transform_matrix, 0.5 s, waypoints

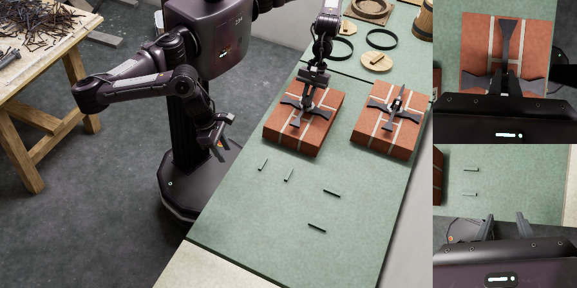R 395 -306 198, 38 18 -91, 42 -91 0, 42. L 403 128 122, 11 -38 -92, -96 -27 0, 10. Base. Camera 973 -944 1252, -45 47 -76, 72 69 0
right matrix: 0.820 0.423 0.384 0.395 0.383 -0.906 0.180 -0.306 0.425 -0.001 -0.905 0.198; gripper: 0.042
left matrix: 0.251 -0.961 0.112 0.403 -0.884 -0.275 -0.379 0.128 0.395 -0.004 -0.919 0.122; gripper: 0.010
base: 0.000 0.000 0.000

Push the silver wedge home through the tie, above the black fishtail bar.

right matrix: 0.821 0.423 0.384 0.395 0.383 -0.906 0.180 -0.306 0.424 -0.001 -0.906 0.198
left matrix: 0.252 -0.962 0.109 0.403 -0.885 -0.275 -0.375 0.129 0.391 -0.002 -0.921 0.122; gripper: 0.038
